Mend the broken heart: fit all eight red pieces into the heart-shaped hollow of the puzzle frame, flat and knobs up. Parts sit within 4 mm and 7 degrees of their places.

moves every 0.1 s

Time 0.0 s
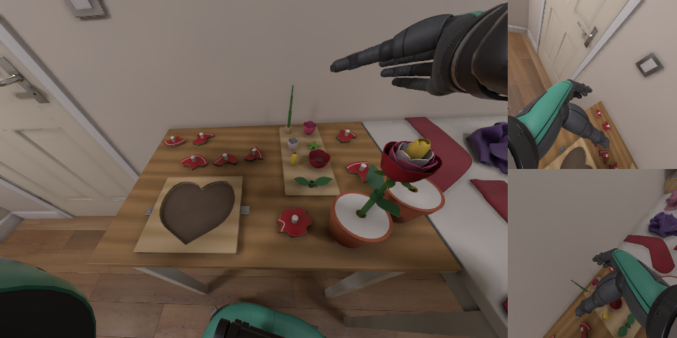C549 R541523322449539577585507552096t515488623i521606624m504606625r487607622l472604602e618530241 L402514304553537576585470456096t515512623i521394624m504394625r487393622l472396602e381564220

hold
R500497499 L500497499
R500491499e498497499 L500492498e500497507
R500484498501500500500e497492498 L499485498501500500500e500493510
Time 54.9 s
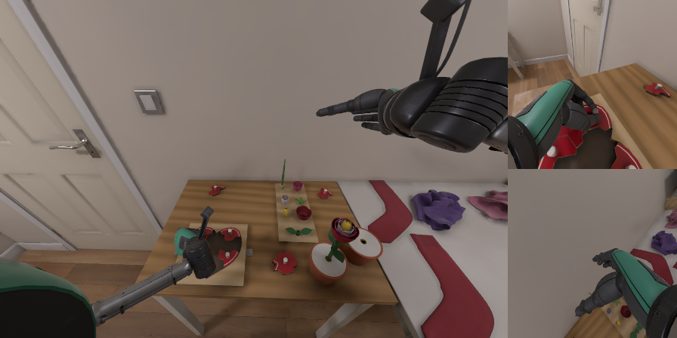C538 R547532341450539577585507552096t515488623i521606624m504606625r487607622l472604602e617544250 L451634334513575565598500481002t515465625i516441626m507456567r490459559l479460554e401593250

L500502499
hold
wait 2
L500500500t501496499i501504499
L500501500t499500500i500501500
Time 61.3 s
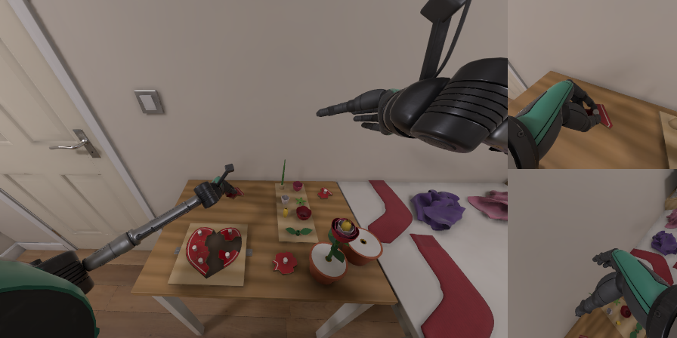C538 R547532341450539577585507552096t515488623i521606624m504606625r487607622l472604602e617544250 L479624376554576536556499417003t515468625i517443626m506456567r490458559l478460554e408588276

L515499477499520500500
L513499476500520500500
L511499475500520500500
L509499474500520500500
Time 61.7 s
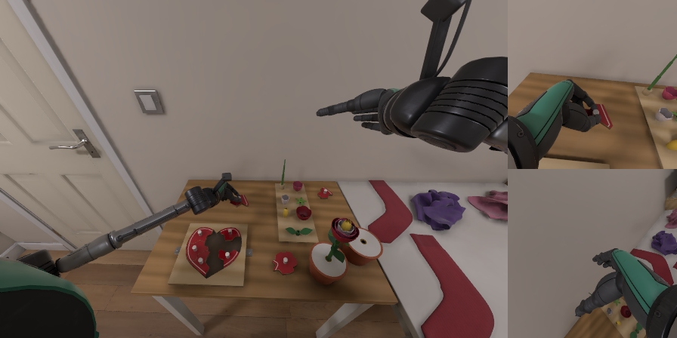C538 R547532341450539577585507552096t515488623i521606624m504606625r487607622l472604602e617544250 L484624366561576521533500406003t515468625i517443626m506456567r490458559l478460554e400582274

L507499474500520500500
L505499473499519499500
L504499473499520499500
L502499473500520500500
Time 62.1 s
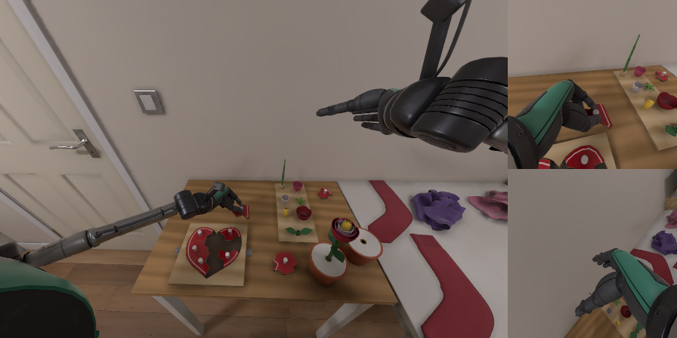C538 R547532341450539577585507552096t515488623i521606624m504606625r487607622l472604602e617544250 L487624352565576500501499400003t515468625i517443626m506456567r490458559l478460554e392573273

L500498473500520500500
L498499472499520500500
L496499473499519500500
L494499473500519500500
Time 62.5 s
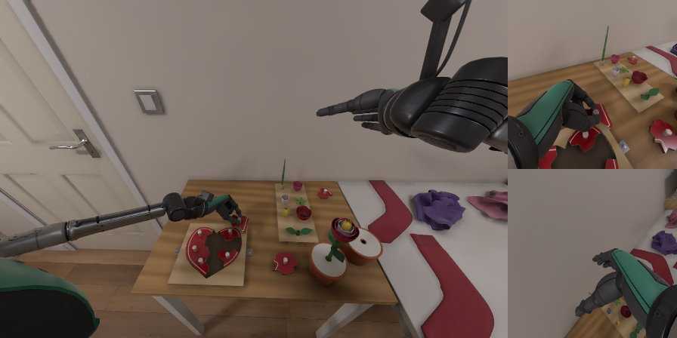C538 R547532341450539577585507552096t515488623i521606624m504606625r487607622l472604602e617544250 L486624339562576482473499404003t515468625i517443626m506456567r490458559l478460554e387562274

L493498474500520500500t502493498
L491498474500520500500
L490499474500520500500
L489500474499520500500
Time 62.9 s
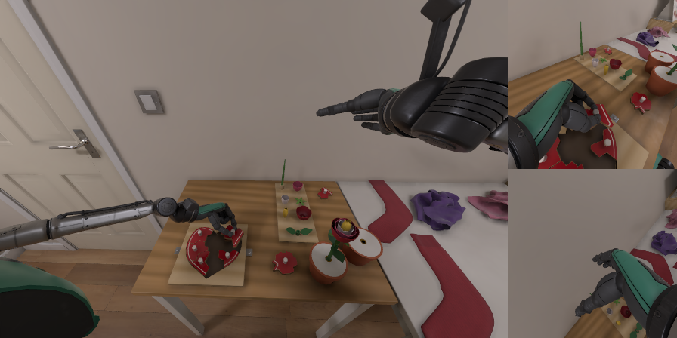C538 R547532341450539577585507552096t515488623i521606624m504606625r487607622l472604602e617544250 L482624327554577465446500416003t516467625i517443626m506456567r490458559l478460554e384556272

L487499476499520500500
L485498477500521500500
L484498477500521500500
L482499479500520500500
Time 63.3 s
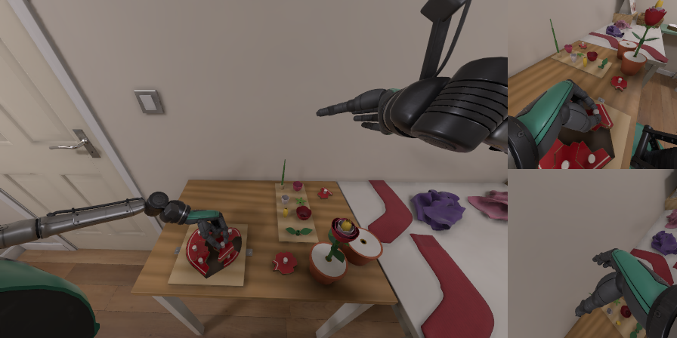C538 R547532341450539577585507552096t515488623i521606624m504606625r487607622l472604602e617544250 L475623317541577451424499435003t516467625i517443626m506456567r490458559l478460554e383554270

L483499482500517500500
L485501485499514500500
L490505491499510500500
L495509496500506500500
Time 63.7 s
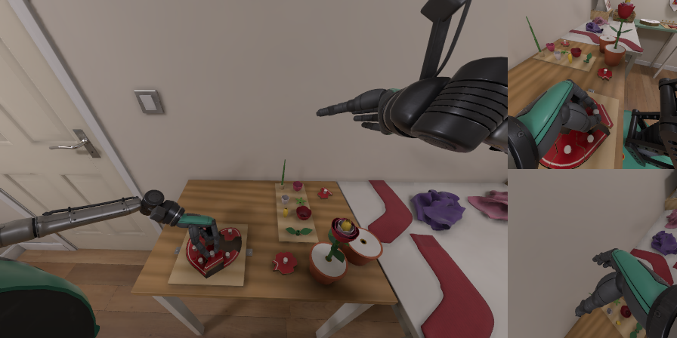C538 R547532341450539577585507552096t515488623i521606624m504606625r487607622l472604602e617544250 L469625311532577445413499450003t516467625i517443626m506456567r490458559l478460554e382554270

L499508498
hold
L500500500
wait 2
L500502499500503500500
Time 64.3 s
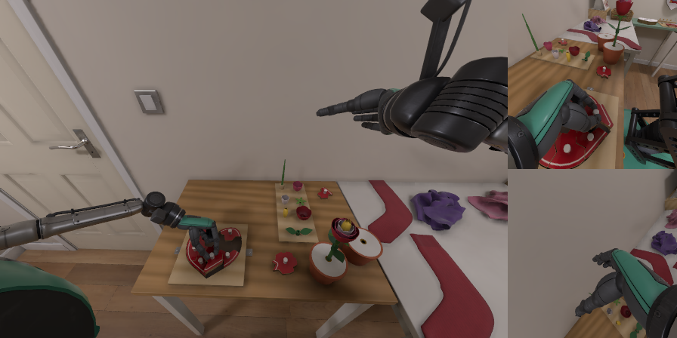C538 R547532341450539577585507552096t515488623i521606624m504606625r487607622l472604602e617544250 L469627311531577444413499451003t516467625i517443626m506456567r490458559l478460554e383555270

L500505499501505499500
L500508500501504499500
L499511500
L500511499
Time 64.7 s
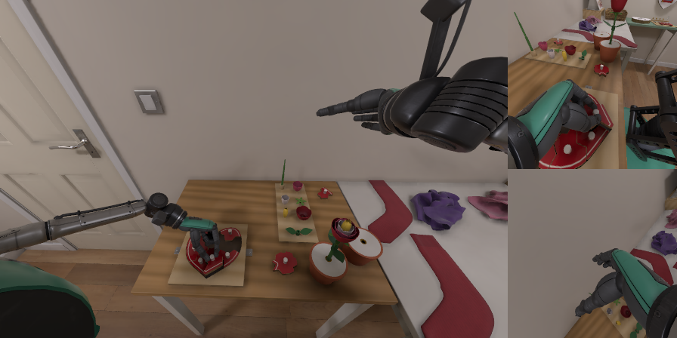C538 R547532341450539577585507552096t515488623i521606624m504606625r487607622l472604602e617544250 L468629311529577444410501456003t516467625i517443626m506456567r490458559l478460554e384558271

L500508499
L500505500
L500504500
L500503500
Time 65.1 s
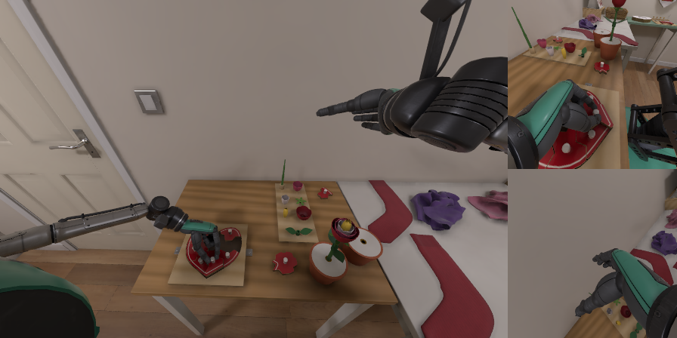C538 R547532341450539577585507552096t515488623i521606624m504606625r487607622l472604602e617544250 L468633311529577444410501456003t516467625i517443626m506456567r490458559l478460554e385560271

L500503500
hold
hold
hold
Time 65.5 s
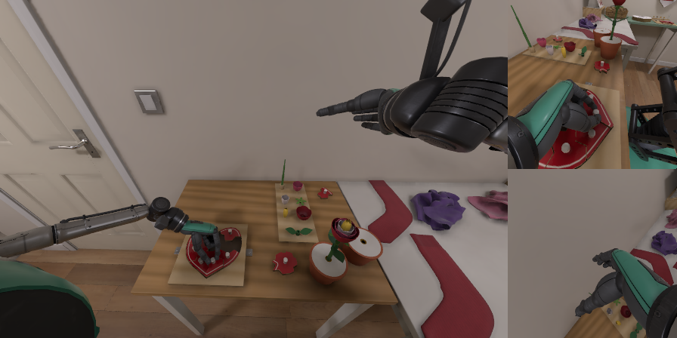C538 R547532341450539577585507552096t515488623i521606624m504606625r487607622l472604602e617544250 L468634311529577444410501455003t516467625i517443626m506456567r490458559l478460554e385561271

L500501499501500500500t499493498i500506498
L500503499
L500504500
L500503500
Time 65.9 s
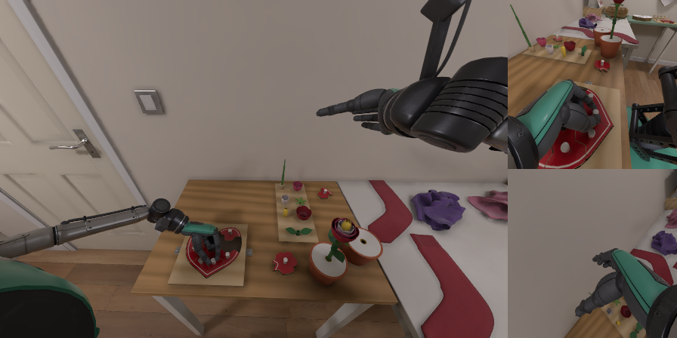C538 R547532341450539577585507552096t515488623i521606624m504606625r487607622l472604602e617544250 L468635311529578444411501455003t515467625i516443626m506456567r490458559l478460554e385561271

L500502500
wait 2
Lt501495499i501505499
L500501500t500498500i500502500
Lt500501500i500499500
Lt500501500
